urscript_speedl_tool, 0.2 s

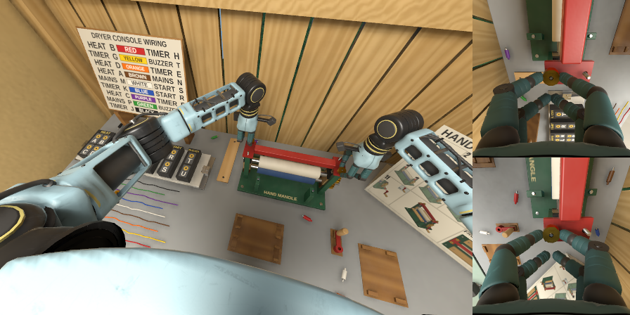R 383 532 293, 0 100 0, 25 0 97, 21, tips 19 -18 130, 19 19 130, -19 9 128, -19 -9 128. L 40 532 434, 0 100 0, -25 0 -97, 20, tips 19 18 130, 19 -19 130, -19 -7 127, -19 7 127. Base. Camera 1550, 0 84 55, 100 0 0

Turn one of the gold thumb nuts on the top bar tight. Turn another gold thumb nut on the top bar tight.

speedl(in_tool([0.007, -0.041, 0.000, 0.00, 0.01, 2.08]), a=5) # right
rq_move(241) # right
set_thumb([-0.001, 0.008, -0.002]) # right
set_index([0.000, 0.000, 0.000]) # right
set_middle([0.000, 0.000, 0.000]) # right
set_ring([0.000, 0.000, 0.000]) # right
speedl(in_tool([0.010, -0.035, -0.001, -0.01, -0.01, 2.11]), a=5) # left
rq_move(242) # left
set_thumb([0.000, 0.000, 0.000]) # left
set_index([0.000, 0.000, 0.000]) # left
set_middle([0.000, 0.000, 0.000]) # left
set_ring([0.000, 0.000, 0.000]) # left
set_base([0.000, 0.000, 0.00])
